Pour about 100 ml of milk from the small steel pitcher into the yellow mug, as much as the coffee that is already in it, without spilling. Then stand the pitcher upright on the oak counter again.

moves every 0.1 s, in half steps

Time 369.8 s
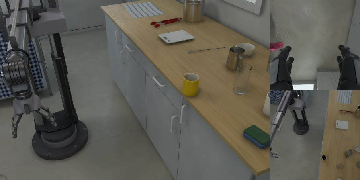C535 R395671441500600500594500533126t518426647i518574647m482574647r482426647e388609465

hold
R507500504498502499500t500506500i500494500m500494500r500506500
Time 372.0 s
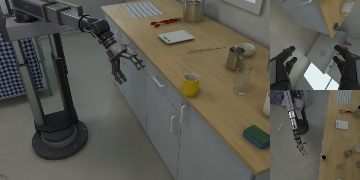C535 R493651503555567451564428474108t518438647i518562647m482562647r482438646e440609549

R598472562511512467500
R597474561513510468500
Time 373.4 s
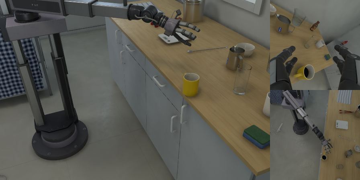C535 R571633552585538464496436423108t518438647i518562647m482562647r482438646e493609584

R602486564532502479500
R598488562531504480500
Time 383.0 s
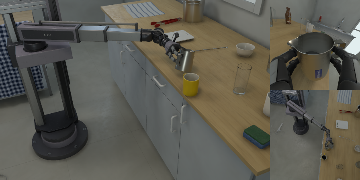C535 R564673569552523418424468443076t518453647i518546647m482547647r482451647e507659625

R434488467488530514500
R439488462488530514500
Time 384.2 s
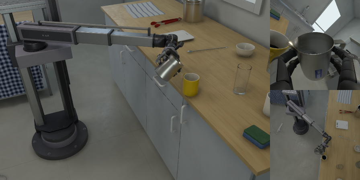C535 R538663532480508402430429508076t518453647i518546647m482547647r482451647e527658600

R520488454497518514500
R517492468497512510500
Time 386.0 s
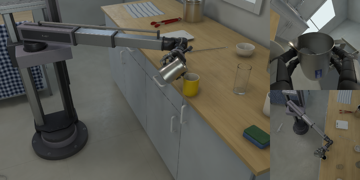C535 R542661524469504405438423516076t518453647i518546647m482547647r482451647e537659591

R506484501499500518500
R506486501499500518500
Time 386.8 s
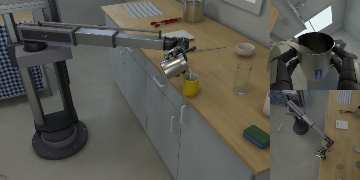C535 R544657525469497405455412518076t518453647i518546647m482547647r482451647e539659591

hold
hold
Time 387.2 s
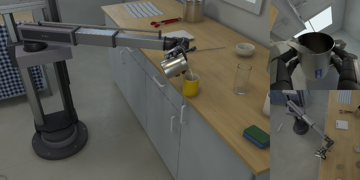C535 R544656524469496405457412518076t518453647i518546647m482547647r482451647e539658591

R500496500501500503500
R502496501501500503500
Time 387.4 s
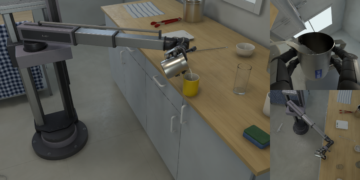C535 R544656524469496405458411518076t518453647i518546647m482547647r482451647e539658591

R502496501501500503500
R499496502501500503500
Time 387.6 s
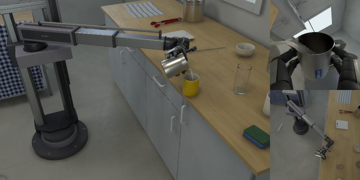C535 R544656524469495405459411518076t518453647i518546647m482547647r482451647e539658591

R499496502501500503500
R500496500501500503500
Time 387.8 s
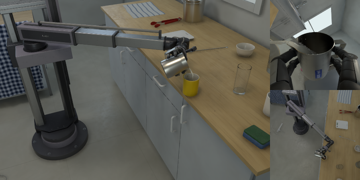C535 R544655525469495405460410518076t518453647i518546647m482547647r482451647e539658591

R500496500500500504500
R500496500
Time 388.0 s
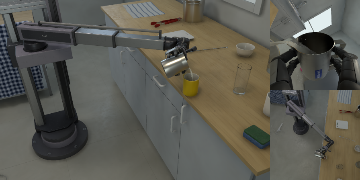C535 R544655525469495405460410518076t518453647i518546647m482547647r482451647e539658591

R500496500
R502496501501500503500
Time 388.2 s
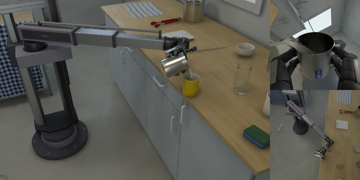C535 R544655525469494405461410518076t518453647i518546647m482547647r482451647e539658591

R500496500500500504500
R500496500
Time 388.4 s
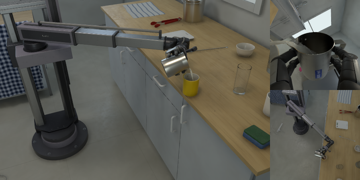C535 R545655525470494405463409518076t518453647i518546647m482547647r482451647e539658591

R500496500501500503500
R502496501501500503500
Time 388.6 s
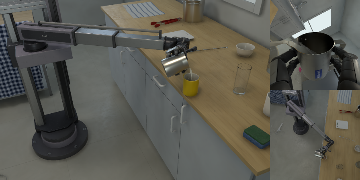C535 R545654525470493405464409518076t518453647i518546647m482547647r482451647e539658591

R500496500500500504500
R500496500
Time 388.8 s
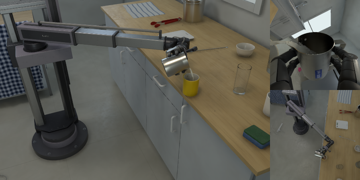C535 R545654525470493405465408518076t518453647i518546647m482547647r482451647e540658591

hold
hold
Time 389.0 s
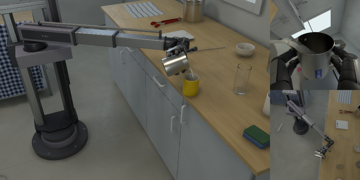C535 R545654525470493405465408518076t518453647i518546647m482547647r482451647e540658591

hold
hold
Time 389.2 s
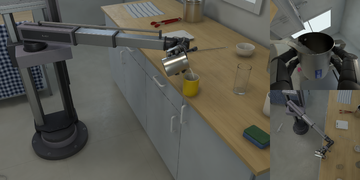C535 R545654525470493405465408518076t518453647i518546647m482547647r482451647e540658591

hold
R500498500501500503500
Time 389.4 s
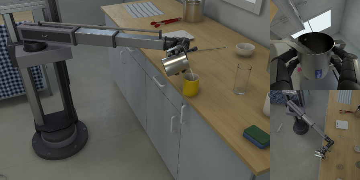C535 R545654525470493405465408518076t518453647i518546647m482547647r482451647e540658591

R500496500500500504500
R502494501500500504500
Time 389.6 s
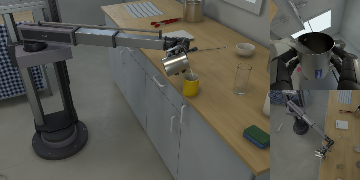C535 R545654525470492405467407518076t518453647i518546647m482547647r482451647e540658591

R502496501500500504500
R502496501500500504500
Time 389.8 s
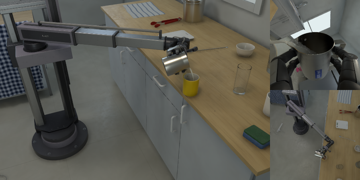C535 R545653525470491405468407518076t518453647i518546647m482547647r482451647e540658591

R500496500500500504500
R500496500500500504500
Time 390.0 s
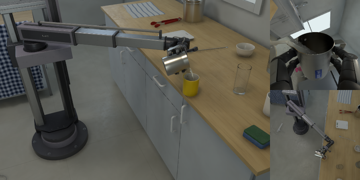C535 R545653525470491405470406518076t518453647i518546647m482547647r482451647e540658591

R500496500500500504500
R500496500500500504500
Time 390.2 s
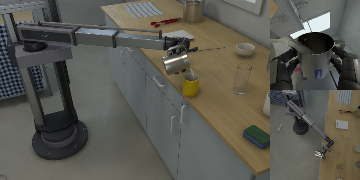C535 R545653525470490405471406519076t518453647i518546647m482547647r482451647e540658591

R502496501500500504500
R502496501500500504500
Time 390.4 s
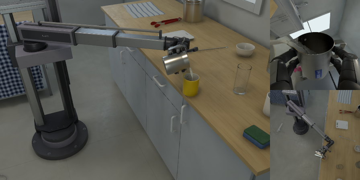C535 R545652525470490405472406519076t518453647i518546647m482547647r482451647e540658591

R502496501500500504500
R500494500500500504500
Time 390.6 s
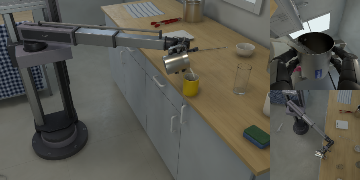C535 R546652525470489405474405519076t518453647i518546647m482547647r482451647e540658591

hold
R500500500500500500500
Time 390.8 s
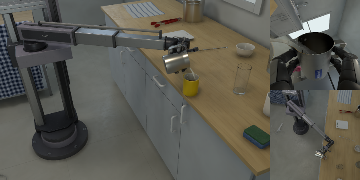C535 R546652525471489405475405519076t518453647i518546647m482547647r482451647e540658591

R498504499501500494500
R496510500501500485500
